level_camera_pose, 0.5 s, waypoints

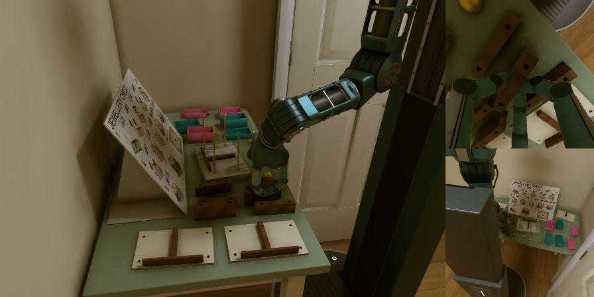R 104 491 649, 0 100 0, 34 0 -94, 8, tips 0 -23 152, 6 3 148, -6 3 148. Base. Camera 1331, 0 49 87, 100 1 0
R526623412500600500534500406008t500500500i500500500m500500500 B500500500

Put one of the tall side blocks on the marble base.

R526616412501600500534500406027t500535479i471483472m529483473
